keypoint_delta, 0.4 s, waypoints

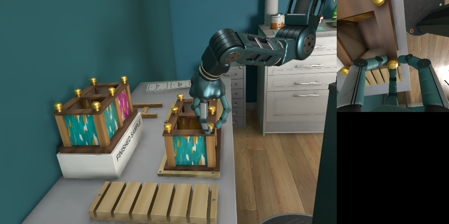R 78 370 714, 0 100 0, 62 0 -79, 29, tips 0 -24 152, 20 11 151, -19 11 153. Base. Camera 525, -4 40 91, 99 11 0

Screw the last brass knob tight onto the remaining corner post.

R500500500488499462515499540t500504500i498498501m502498500 B500500500
